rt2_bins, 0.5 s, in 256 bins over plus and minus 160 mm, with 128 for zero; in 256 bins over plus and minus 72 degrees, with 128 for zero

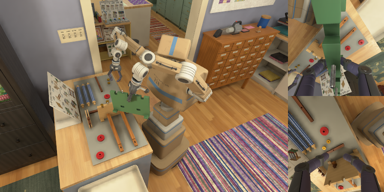R 310 -345 241, 17 0 -99, -64 76 -11, 34, tips 0 -25 146, 0 25 146. L 426 30 380, 14 -23 -96, 84 54 0, 11, tips 0 13 145, 0 -14 146. Base. Camera 858 645 1116, -48 -54 -69, -77 64 3

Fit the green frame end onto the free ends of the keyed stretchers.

0 127 127 128 128 128 128 186 128 128 128 128 128 128 127 126 128 128 128 128 255 128 128 128 128 128 128 132 165 133
